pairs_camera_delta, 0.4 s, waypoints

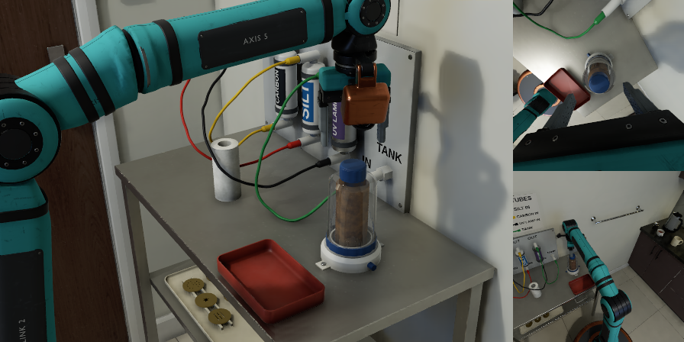R 165 -59 1134, 4 89 45, 100 -7 4, 87. Camera 719, -4 -89 -46

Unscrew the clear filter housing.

position x=+0 y=-1 z=+3 rotation rx=+0.3 ry=+0.0 rz=+0.1
